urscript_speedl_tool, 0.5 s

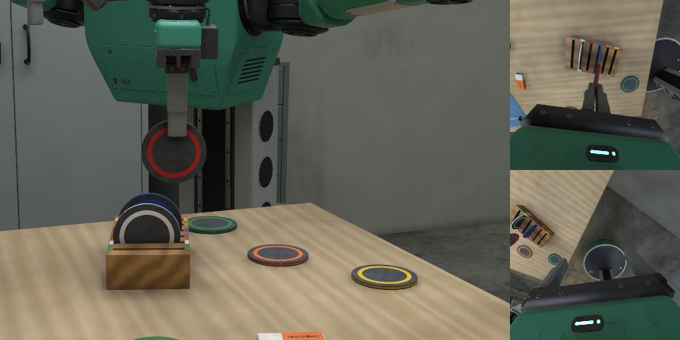R -334 40 1132, 0 100 0, -89 0 45, 110. L -86 155 962, -1 100 5, -11 -5 99, 4. Camera 322, 0 21 98, 100 -2 0

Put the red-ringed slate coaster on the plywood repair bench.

speedl(in_tool([-0.001, 0.000, 0.000, 0.00, 0.00, 0.00]), a=5) # right
rq_move(0) # right
speedl(in_tool([-0.174, 0.105, 0.034, -0.60, 0.05, -0.24]), a=5) # left
rq_move(255) # left
